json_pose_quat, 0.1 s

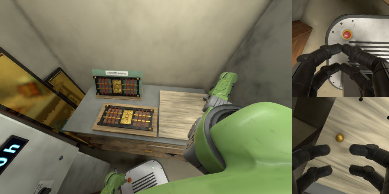R 359 -716 832, 0 0 -100, -1 100 0, 26, tips 19 -21 131, 18 21 131, -18 21 131, -18 -21 130. L 159 157 492, 0 0 -100, 0 -100 0, 0, tips 18 8 146, 18 -4 146, -18 -6 146, -18 7 146. Base. Head -22 50. Camera 102 -31 1497, 59 -24 -77, -38 -92 0
{"right": {"position": [0.359, -0.716, 0.832], "rotation": [0.002, -0.005, 1.000, 0.001], "gripper": 0.026, "thumb": [0.019, -0.021, 0.131], "index": [0.018, 0.021, 0.131], "middle": [-0.018, 0.021, 0.131], "ring": [-0.018, -0.021, 0.130]}, "left": {"position": [0.159, 0.157, 0.492], "rotation": [0.001, -1.000, 0.000, 0.001], "gripper": 0.000, "thumb": [0.018, 0.008, 0.146], "index": [0.018, -0.004, 0.146], "middle": [-0.018, -0.006, 0.146], "ring": [-0.018, 0.007, 0.146]}, "base": [0.000, 0.000, 0.000], "head": [-0.391, 0.879]}

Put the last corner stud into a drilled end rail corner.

{"right": {"position": [0.359, -0.717, 0.827]}, "left": {"position": [0.159, 0.156, 0.492], "thumb": [0.018, 0.006, 0.145], "index": [0.018, -0.001, 0.145], "middle": [-0.018, -0.003, 0.144], "ring": [-0.018, 0.003, 0.144]}}
